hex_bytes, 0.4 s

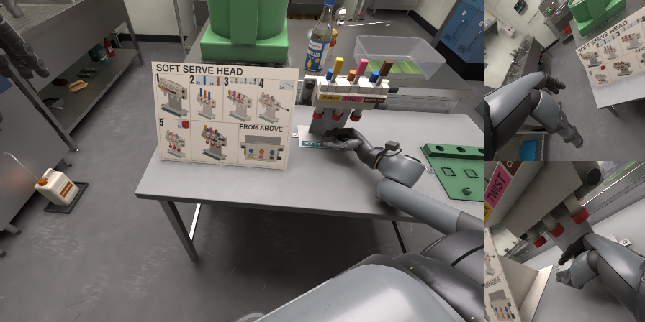R 266 498 511, -93 27 23, 24 -1 97, 4, tips 16 32 124, 25 61 125, 6 44 75, -13 40 66. L -300 161 263, -4 100 -6, 23 -5 -97, 96, tips 17 13 122, 29 -106 123, 6 -107 125, -18 -107 121. Base. Head -24 50. Camera 553, 0 76 65, 100 0 0

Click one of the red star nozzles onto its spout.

836995843800800800F36800800800800800800800800800800800800800800800800800800000800800800800800800800800800800800800800800800800800
